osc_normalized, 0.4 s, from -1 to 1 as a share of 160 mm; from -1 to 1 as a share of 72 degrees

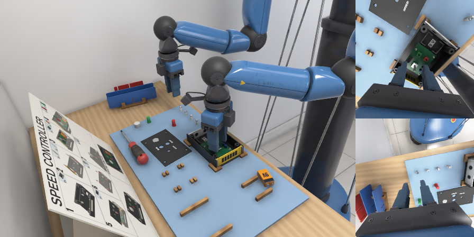R 388 -296 95, 0 0 -100, 0 100 0, 30. L 409 -16 52, 0 0 -100, -91 -41 0, 40. Camera 774 460 566, -37 -73 -57, -85 52 -10

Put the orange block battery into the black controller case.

[0.000, 0.000, 0.000, 0.000, 0.000, 0.000, 0.36, -0.021, 0.084, 0.206, 0.000, -0.002, -0.151, 0.14]
